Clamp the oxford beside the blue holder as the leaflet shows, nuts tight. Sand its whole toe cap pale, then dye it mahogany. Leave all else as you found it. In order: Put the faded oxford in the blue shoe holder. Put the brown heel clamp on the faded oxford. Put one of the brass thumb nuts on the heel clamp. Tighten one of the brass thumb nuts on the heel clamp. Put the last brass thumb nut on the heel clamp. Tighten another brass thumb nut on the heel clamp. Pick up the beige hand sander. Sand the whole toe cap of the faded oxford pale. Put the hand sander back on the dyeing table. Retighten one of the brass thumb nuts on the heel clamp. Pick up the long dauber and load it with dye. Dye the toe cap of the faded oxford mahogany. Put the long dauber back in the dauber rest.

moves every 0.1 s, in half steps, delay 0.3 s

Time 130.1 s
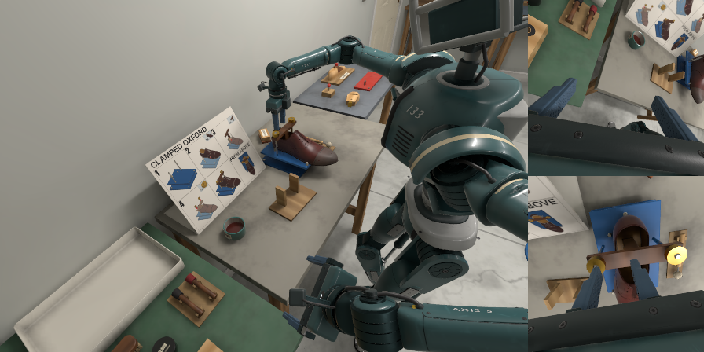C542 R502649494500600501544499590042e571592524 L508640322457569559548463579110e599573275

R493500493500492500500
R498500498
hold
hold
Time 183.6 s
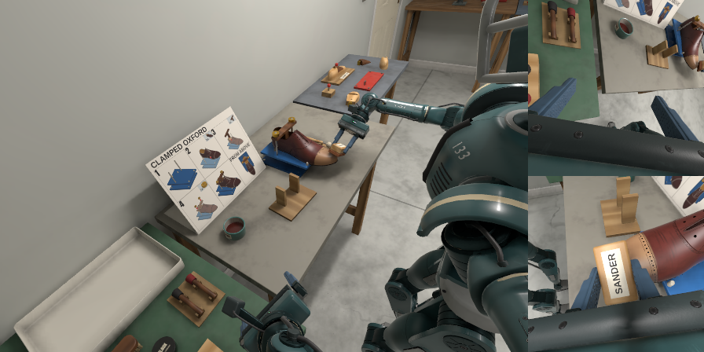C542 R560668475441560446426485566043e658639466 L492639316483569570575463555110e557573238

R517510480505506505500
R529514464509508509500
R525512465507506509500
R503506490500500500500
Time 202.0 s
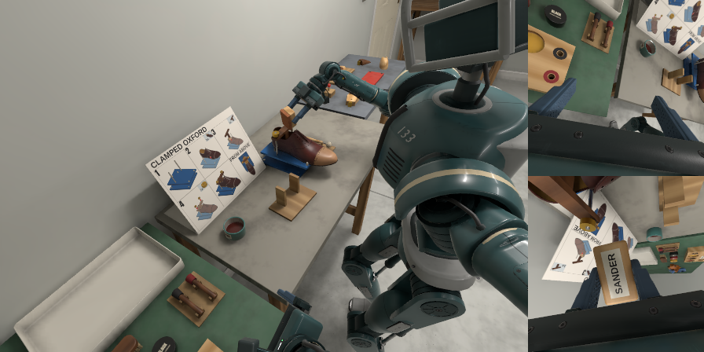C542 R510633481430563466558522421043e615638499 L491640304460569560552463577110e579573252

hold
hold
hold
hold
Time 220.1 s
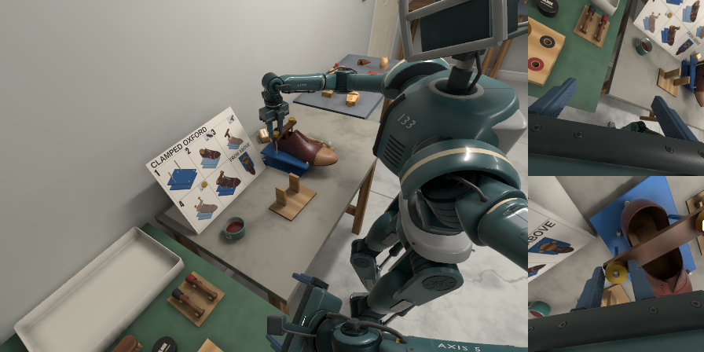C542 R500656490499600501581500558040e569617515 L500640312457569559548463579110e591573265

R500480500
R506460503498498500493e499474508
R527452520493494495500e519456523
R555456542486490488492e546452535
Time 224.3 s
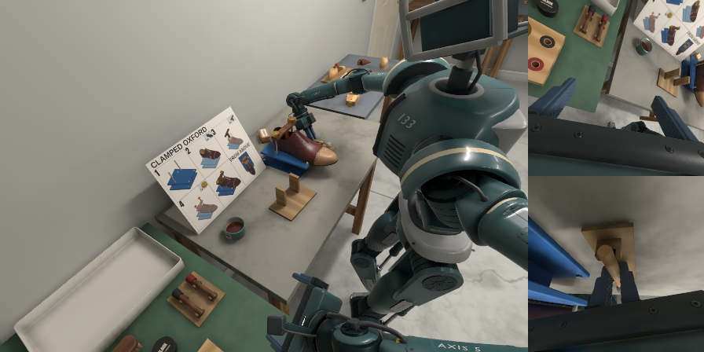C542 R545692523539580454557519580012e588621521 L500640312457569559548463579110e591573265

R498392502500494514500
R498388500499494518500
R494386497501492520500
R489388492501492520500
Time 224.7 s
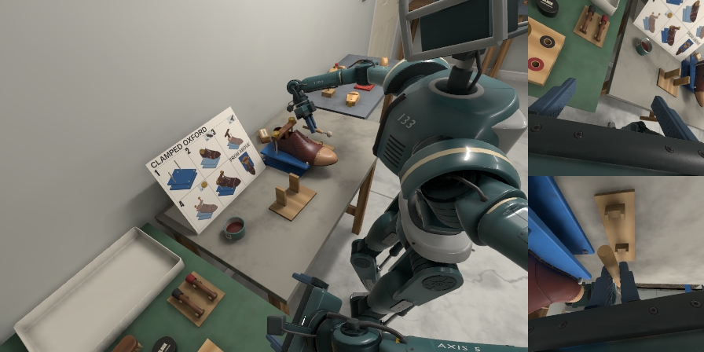C542 R544671523534583455553522582012e596612525 L500640312457569559548463579110e591573265

R473400474501490522500
R454418451503490525500
R437448431505490525500
R427476419503490523500
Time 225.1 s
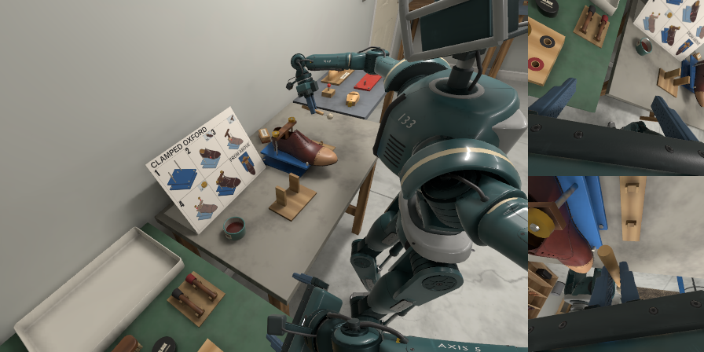C542 R541647521523588458544529585012e602604527 L500640312457569559548463579110e591573265

R423494412503490519500
R422500410503490519500
R421500412505492521500e437512485
R419500412505492521500
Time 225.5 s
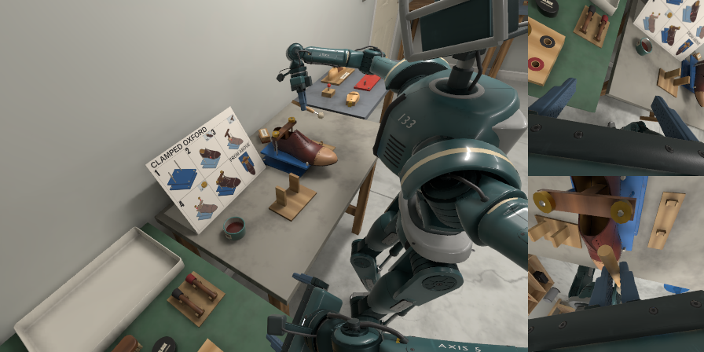C542 R529640506512592462533532589012e597605527 L500640312457569559548463579110e591573265

R421502412505492519500
R422502410505490519500
R423500412505490519500
R423500412507490519500
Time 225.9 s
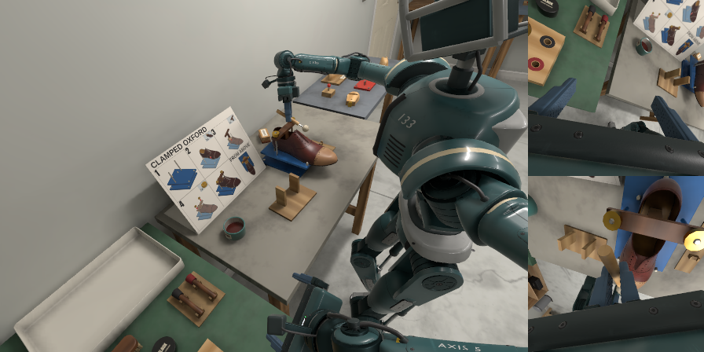C542 R511640487501594466522532592012e583608523 L500640312457569558548463579110e591573265

R423500412508492517500
R421500412508492517500
R423500412510492518500
R421500412509490519500
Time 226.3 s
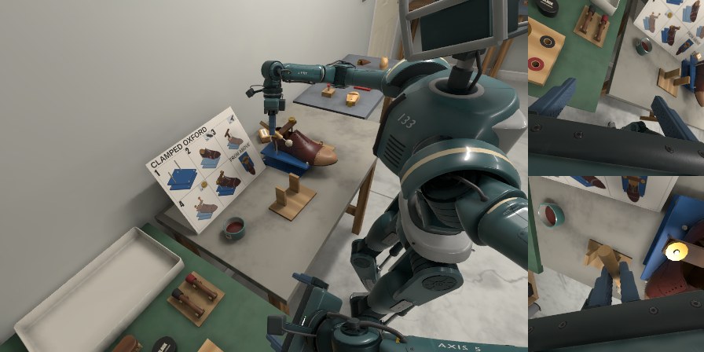C542 R494641467491595471511530595012e566611515 L500640312457569558548463579110e591573265

R421500412509490519500
R423500412510490518500
R423498412510492518500
R421500412510492518500
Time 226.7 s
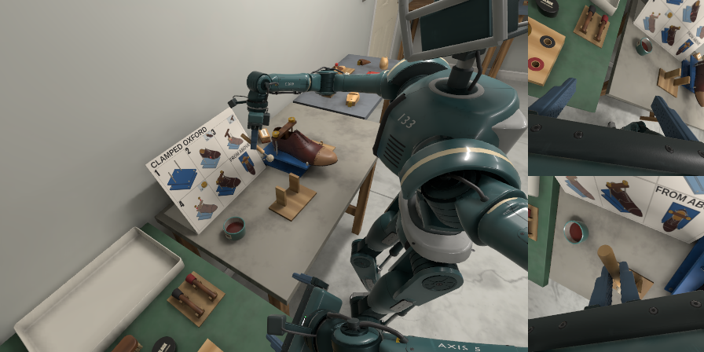C542 R475641446479595477499523597012e546610498 L500640312457569558548463579110e591573265

R421502412509490519500
R423510414509490519500
R432536426511490520500
R444562442513488522500
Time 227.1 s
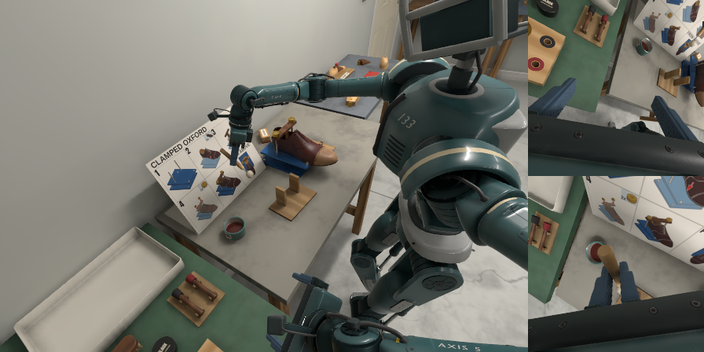C542 R461641429470594482491516598012e537608484 L500640312457569558548463579110e591573265

R466578469511490520500
R487582492510494514500
R497564504507496509500
R499538504503496505500
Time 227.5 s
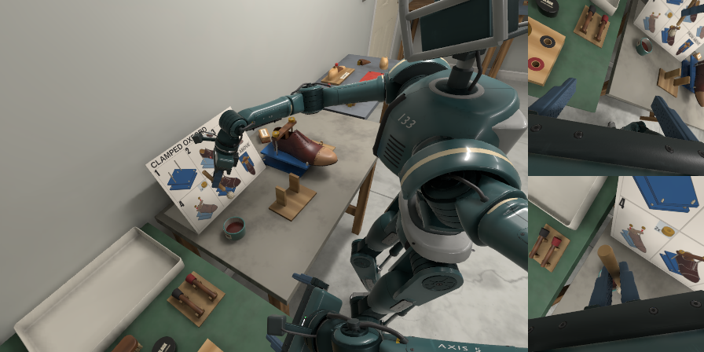C542 R447650413458590487481505598012e531608466 L500640312457569559548463579110e591573265

R499516504
hold
hold
hold
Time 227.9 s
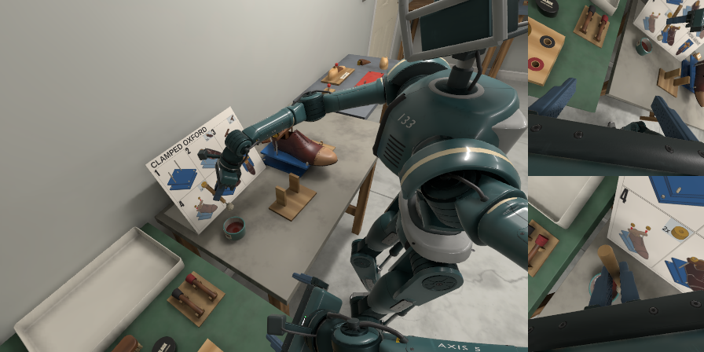C542 R446661413453588489478500597012e532614465 L500640312457569559548463579110e591573265

R504504482500502502500
R510506461
R511510447500500502500
R511514449498500502500
R509522463498502502500
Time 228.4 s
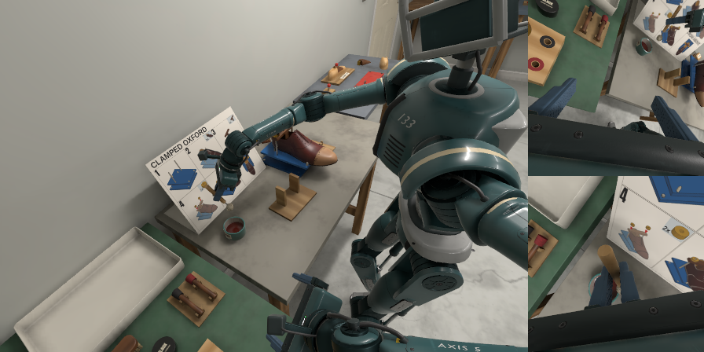C542 R447662412453587489478500598012e532614464 L500640312457569559548463579110e591573265

R505526480
R501528494500500502500
R500530498
R500532500
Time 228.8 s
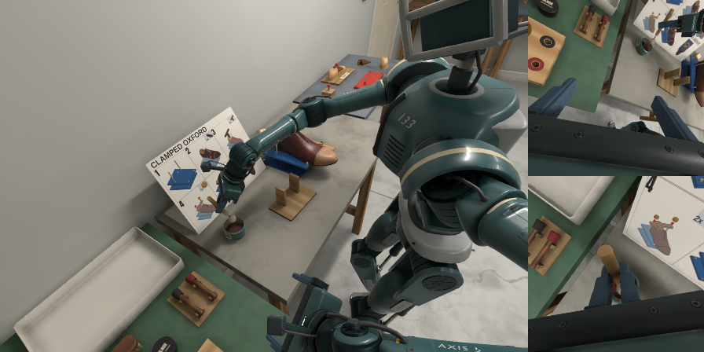C542 R449665402451587489479500598012e531616458 L500640312457569559548463579110e591573265

R500530500
R500526500
R500520500
R500510500
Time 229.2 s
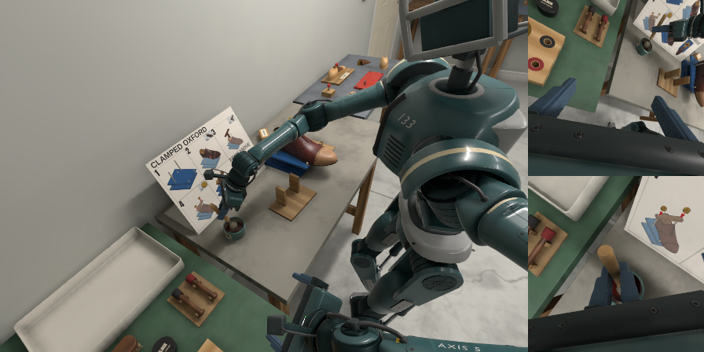C542 R449672401450586489479500598012e532619457 L500640312457569559548463579110e591573265

hold
hold
hold
R500490502
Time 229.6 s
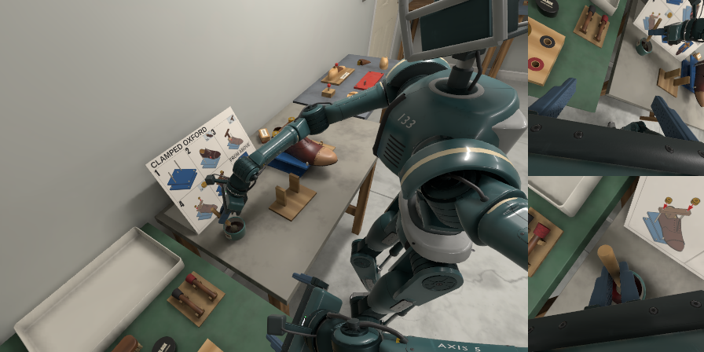C542 R449676401451586489479500598012e533621456 L500640312457569559548463579110e591573265

R500480502
R500474500
R500474500
R500474500
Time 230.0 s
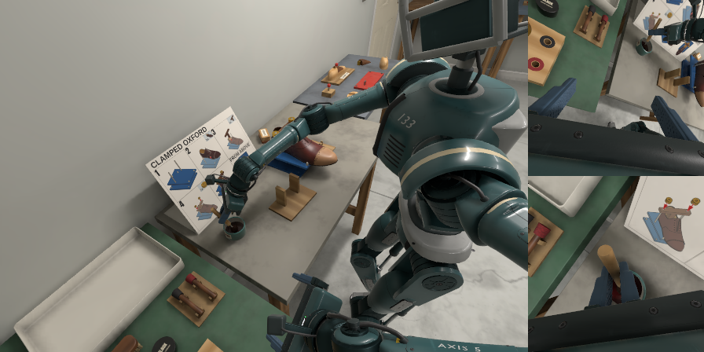C542 R449674401450586489479500598012e532620457 L500640312457569559548463579110e591573265

R500476500
R500474500
R500476500
R500480500
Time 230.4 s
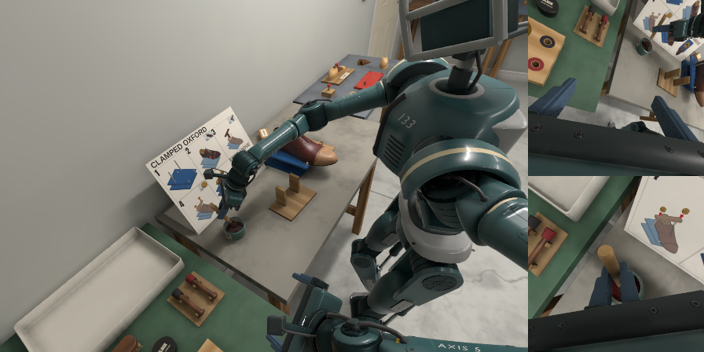C542 R449670401450586489479500598012e532618458 L500640312457569559548463579110e591573265

R500486500
R500492500
hold
hold
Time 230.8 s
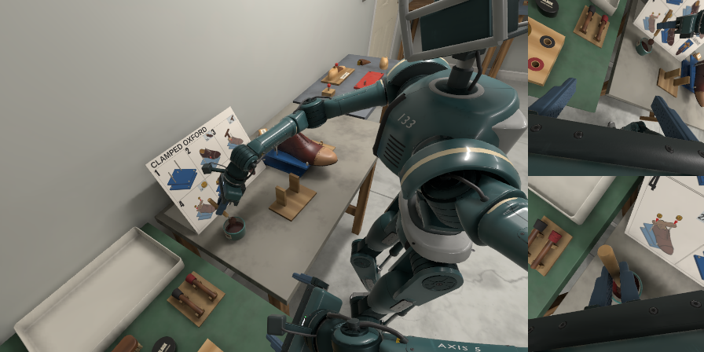C542 R449665401451586489479500598012e531616458 L500640312457569559548463579110e591573265

hold
R500482500498502498500
R502464502495508495500
R514452512491518493500
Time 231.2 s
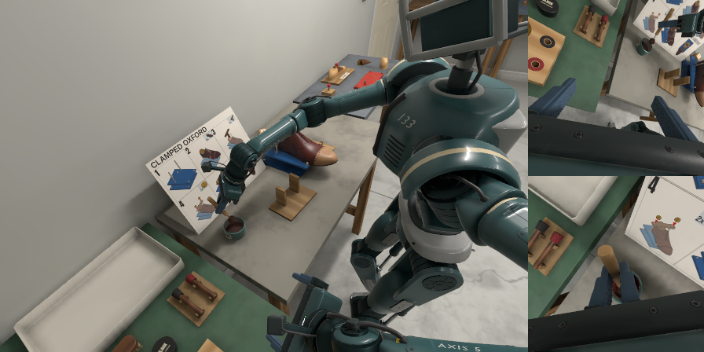C542 R449663401450586489479500598012e531616459 L500640312457569559548463579110e591573265

R531454527488526488500
R554468550484532484500
R573486569484536482500
R584498578484538482500
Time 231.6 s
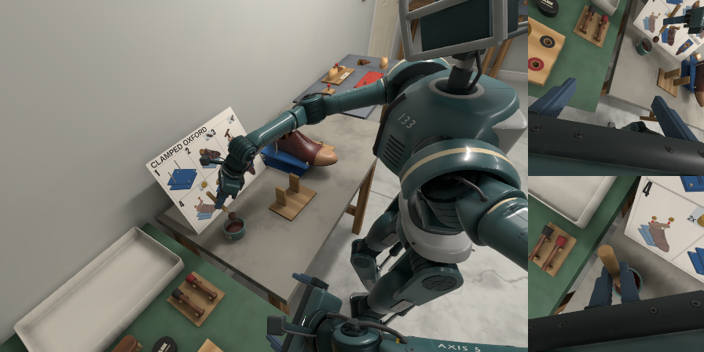C542 R451656403453588489488506599012e531612463 L500640312457569559548463579110e591573265

R586502579484538482500
R584502578486536482500
R586502579486536482500
R586504579484538482500
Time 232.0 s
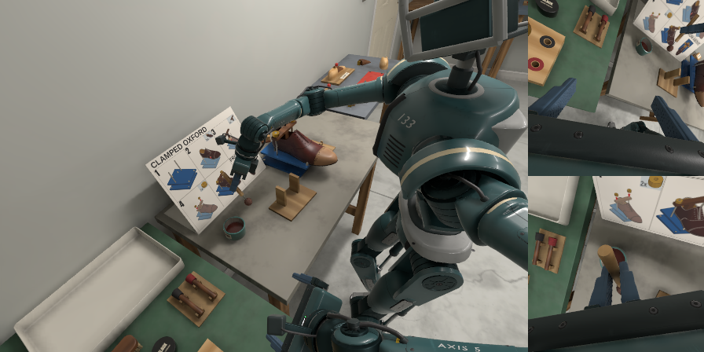C542 R465652416460591490513517598012e535615477 L500640312457569559548463579110e591573265

R586504579484538482500
R584504576486536482500
R586504577486536482500
R586502579486538482500
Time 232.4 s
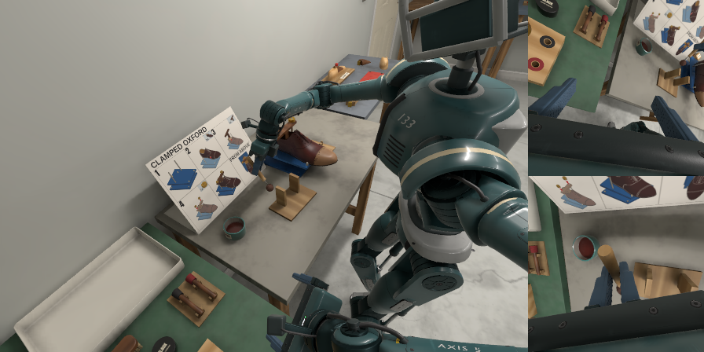C542 R483652433469594489542524588012e546619495 L500640312457569559548463579110e591573265

R584502578488538482500
R584502576490538482500
R586502579492538483500
R586502579495538481500
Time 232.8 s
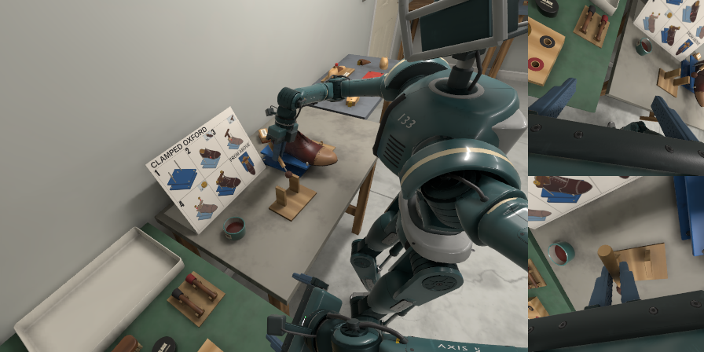C542 R501653450477596487567526570012e563621510 L500640312457569559548463579110e591573265

R586502579495538481500
R586502579495540481500
R584502576497538481500
R584502576497538481500
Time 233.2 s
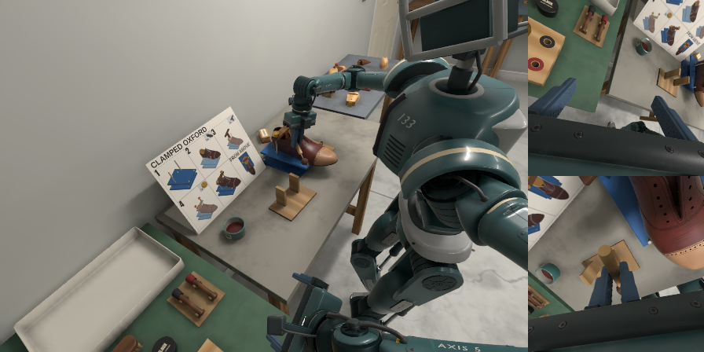C542 R519653467485598487586520547012e583617521 L500640312457569559548463579110e591573265

R584500578497540481500
R584500576497538481500
R582504574497538481500
R579514572497540481500
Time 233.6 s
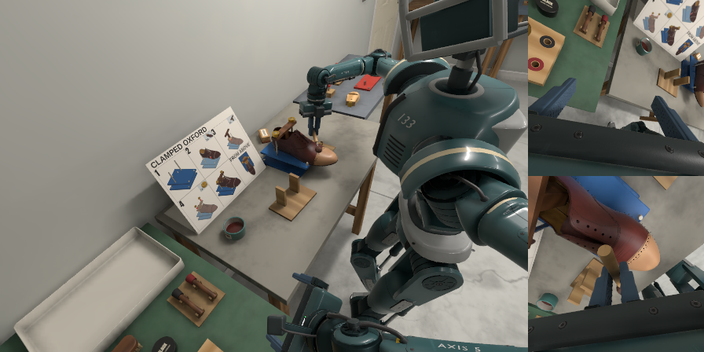C542 R538653484494599487598508518012e607605527 L500640312457569559548463579110e591573265

R568524564497540481500
R544540543498534484500
R522554519500528486500
R505546505501518490500
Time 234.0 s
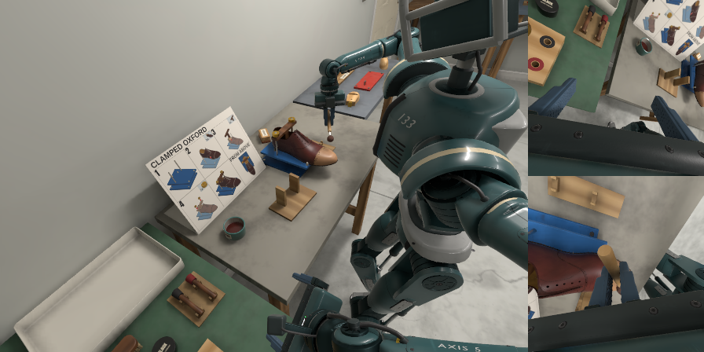C542 R558655502504599484599493485012e628584524 L500640312457569559548463579110e591573265

R502528500503510496500
R500514498502504498500
hold
hold
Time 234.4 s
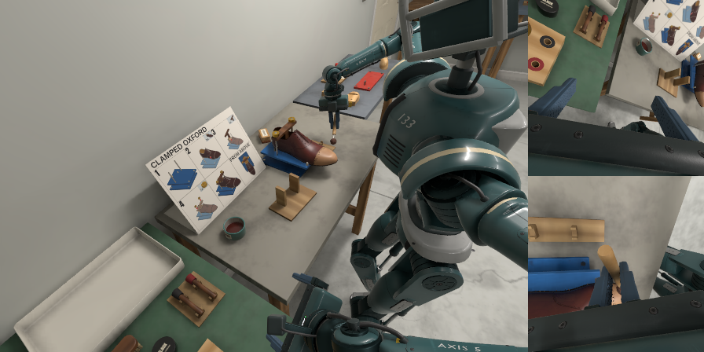C542 R562664506510598482594485468012e627585524 L500640312457569559548463579110e591573265

hold
R488502496498500502500
R479506491496500501500
R477506491496500501500
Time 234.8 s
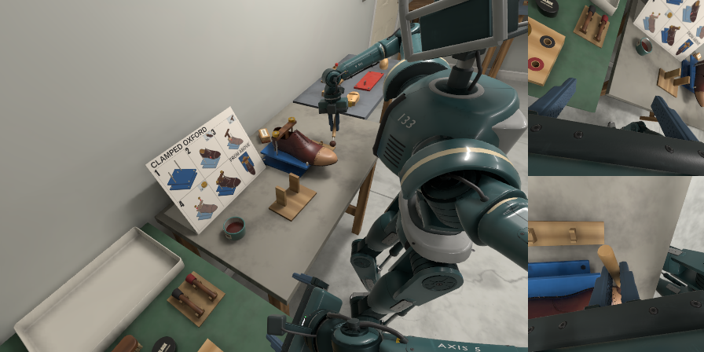C542 R562665506510598483593484466012e626586525 L500640312457569559548463579110e591573265

R485506494
R495504493
R501502492
R507500491
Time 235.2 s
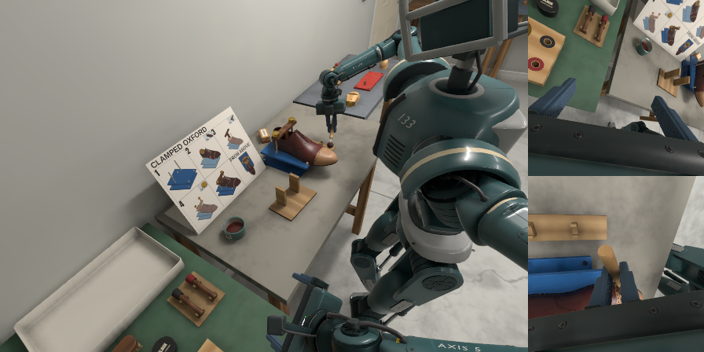C542 R559666504510598481593484467012e624589526 L500640312457569559548463579110e591573265

R510500487
R512502486
R512502486
R510502483
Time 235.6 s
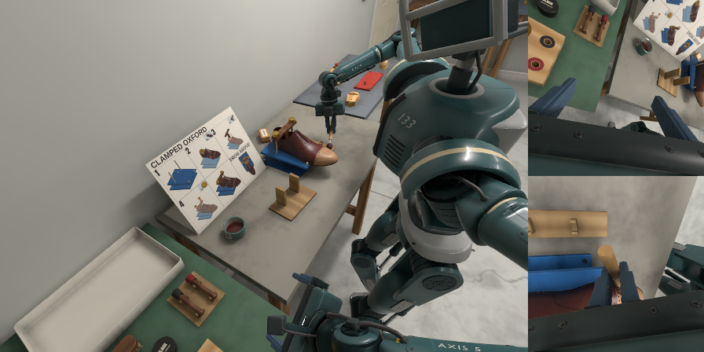C542 R559667503509598480593484467012e624589526 L500640312457569559548463579110e591573265

R508502487
R503500496
R493500507
R488500514
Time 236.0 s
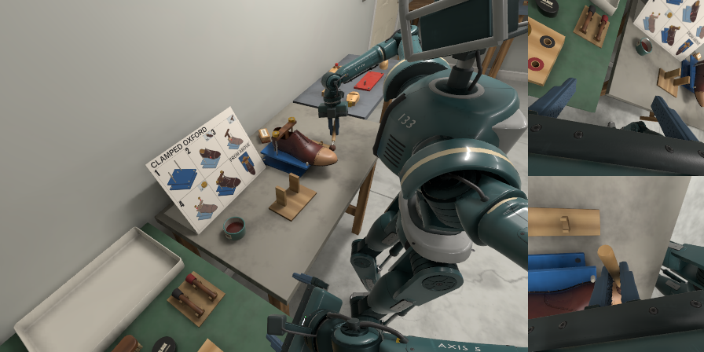C542 R561667500509598481593485467012e625588525 L500640312457569559548463579110e591573265

R488500514
R488500514
R486498512
R486498512
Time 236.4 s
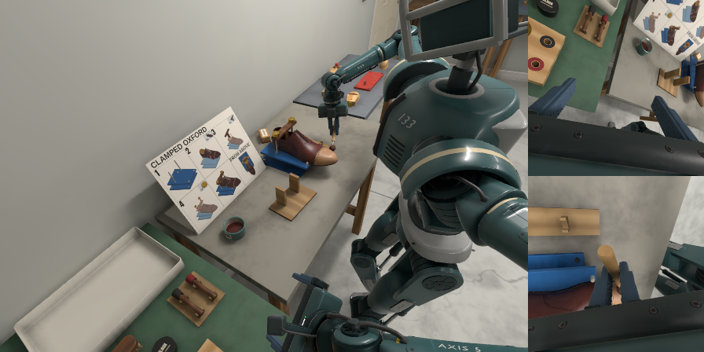C542 R561667501510598480593484467012e624588525 L500640312457569559548463579110e591573265

R488500510
R498502502
R507500493
R512502488
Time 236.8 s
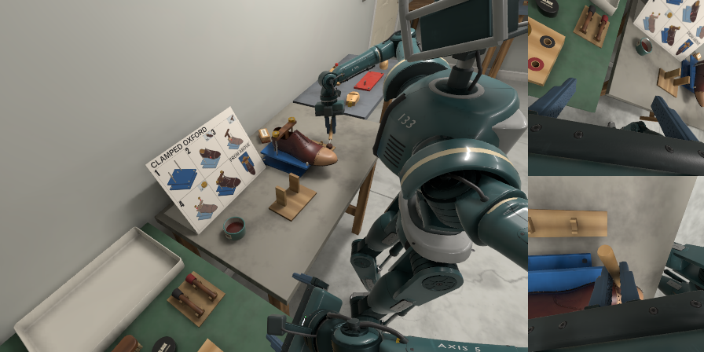C542 R558667503510598480593484467012e623590526 L500640312457569559548463579110e591573265

R512502486
R512502486
R512502486
R510502485
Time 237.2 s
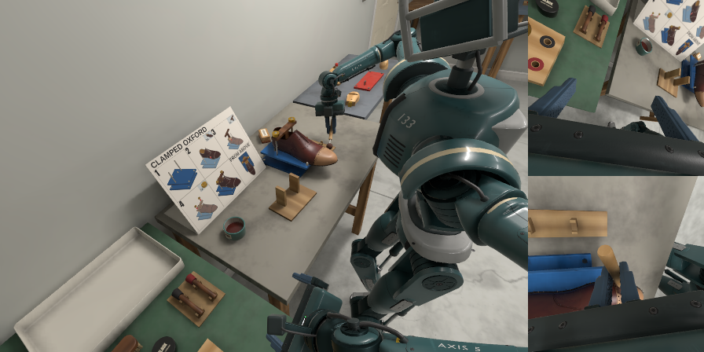C542 R559667502509598481593485467012e624589526 L500640312457569559548463579110e591573265

R508500487
R501500496
R493500507
R488500514
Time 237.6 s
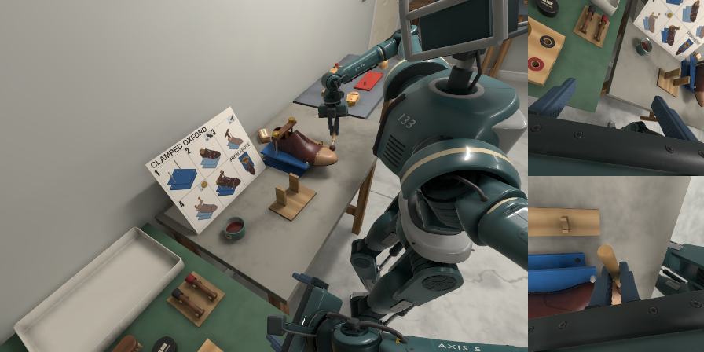C542 R561667500509598481593485467012e625588525 L500640312457569559548463579110e591573265

R488500514
R488498514
R486498514
R486500512
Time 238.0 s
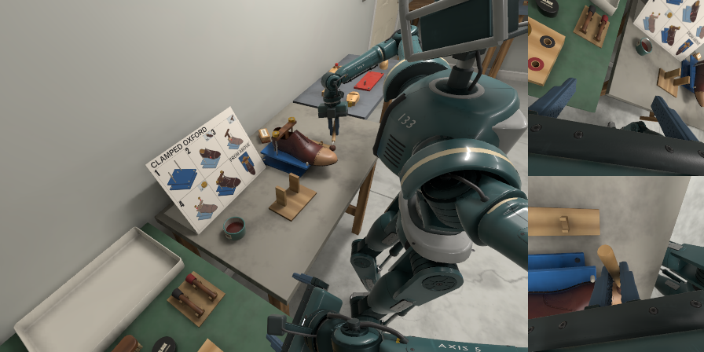C542 R561667501510598480593484467012e624588525 L500640312457569559548463579110e591573265

R488500512
R493500507
hold
hold
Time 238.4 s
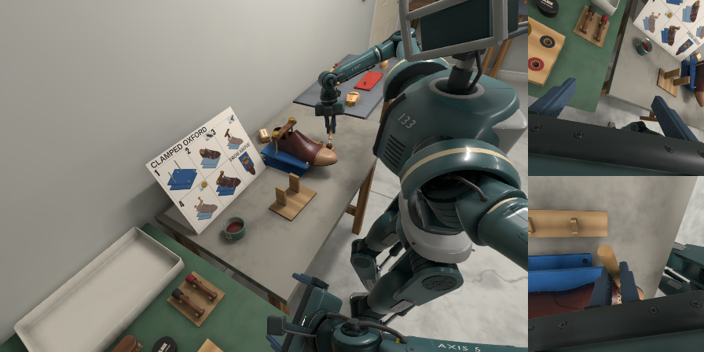C542 R558667503510598480593484467012e623590526 L500640312457569559548463579110e591573265

R507502491
R514502484498498500500
R517502478
R517502478
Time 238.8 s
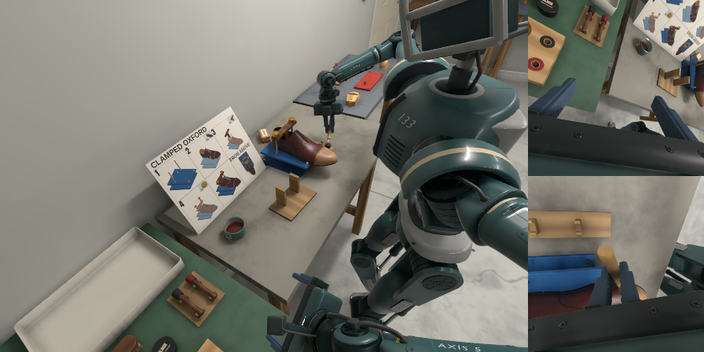C542 R557667504509598481593484467012e623591526 L500640312457569559548463579110e591573265

R517502478
R515502478
R513502480
R513502478e506504497
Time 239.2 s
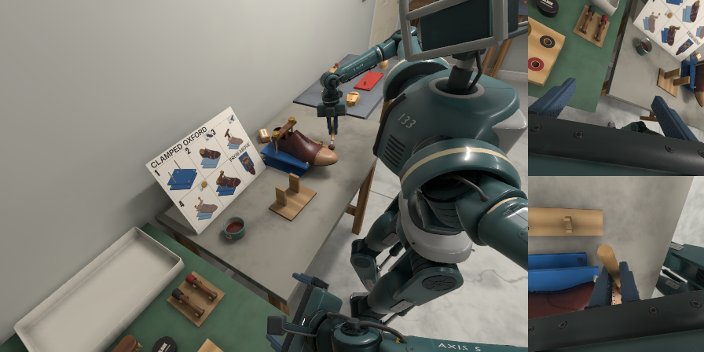C542 R560667501510597480593484468012e624588525 L500640312457569559548463579110e591573265

R512502475e506502499
R508502475
R507504477
R506506475
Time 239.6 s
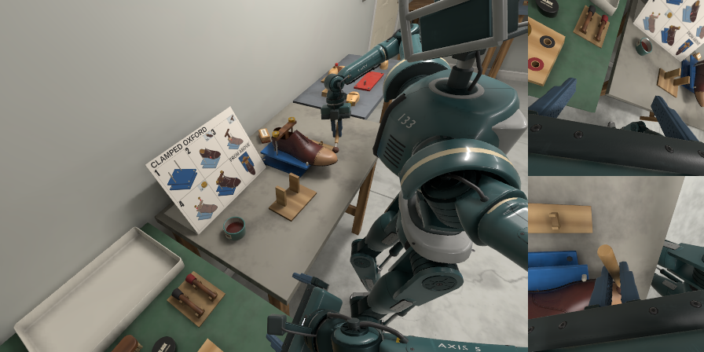C542 R564668496510598480593484468012e626587525 L500640312457569559548463579110e591573265

R503506476
R501506480
R499502496
R494496513
